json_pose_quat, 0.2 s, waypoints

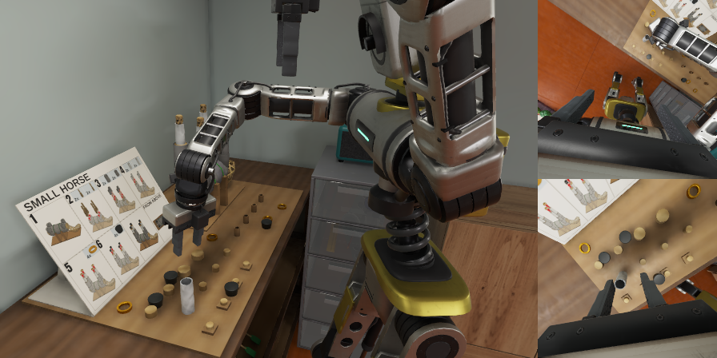R 469 -57 162, 13 -13 -98, -68 -73 1, 45. L 274 56 582, 0 0 -100, 0 -100 0, 110. Base. Camera 333 674 648, -6 -92 -40, -100 5 3
{"right": {"position": [0.469, -0.057, 0.162], "rotation": [0.036, 0.927, -0.364, 0.084], "gripper": 0.045}, "left": {"position": [0.274, 0.056, 0.582], "rotation": [0.000, 1.000, 0.000, 0.000], "gripper": 0.110}, "base": [0.000, 0.000, 0.000]}

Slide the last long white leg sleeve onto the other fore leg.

{"right": {"position": [0.471, -0.028, 0.134], "rotation": [0.033, 0.927, -0.364, 0.084]}}
